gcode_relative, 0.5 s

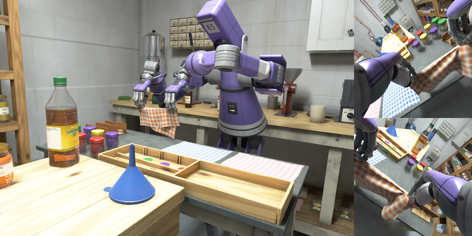R 336 -373 154, 0 0 -100, 100 10 0, 0, tips 15 44 122, 22 56 125, 4 55 123, -12 51 120. L 330 -194 159, 0 0 -100, -100 7 0, 0, tips 17 -49 121, 21 -61 125, 4 -55 124, -13 -56 122. Base. Camera 1318 492 333, -82 -54 -18, -56 83 3

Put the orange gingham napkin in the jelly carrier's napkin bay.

T1 G91 G1 X34.0 Y0.5 Z-12.3
T2 G91 G1 X37.4 Y0.4 Z-12.8
